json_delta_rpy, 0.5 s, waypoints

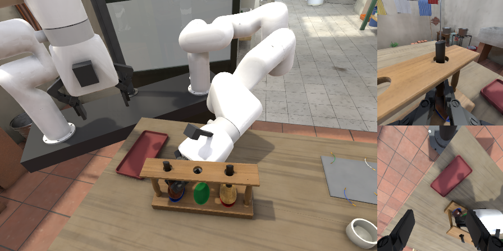R 424 -76 215, 0 0 -100, 0 100 0, 89. L 591 22 75, 31 -92 -23, -95 -32 1, 13. Camera 856 -24 462, -72 24 -66, 40 91 -10

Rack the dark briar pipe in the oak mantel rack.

{"right": {"position": {"x": -0.4, "y": -0.2, "z": 0.0}}, "left": {"position": {"x": -0.8, "y": 1.8, "z": 0.7}, "grip": 0.32}}
